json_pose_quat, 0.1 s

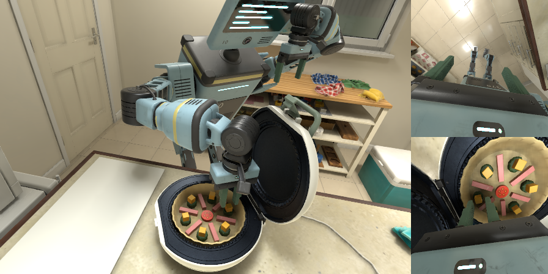R 595 -331 102, 1 1 -100, -26 -97 -1, 26. L 352 100 311, 0 0 -100, 0 -100 0, 110. Base. Camera 896 -635 571, -69 48 -55, 53 84 7
{"right": {"position": [0.595, -0.331, 0.102], "rotation": [0.003, -0.992, 0.129, -0.003], "gripper": 0.026}, "left": {"position": [0.352, 0.100, 0.311], "rotation": [0.000, 1.000, 0.000, 0.000], "gripper": 0.110}, "base": [0.000, 0.000, 0.000]}

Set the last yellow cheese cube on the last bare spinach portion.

{"right": {"position": [0.583, -0.350, 0.143]}}
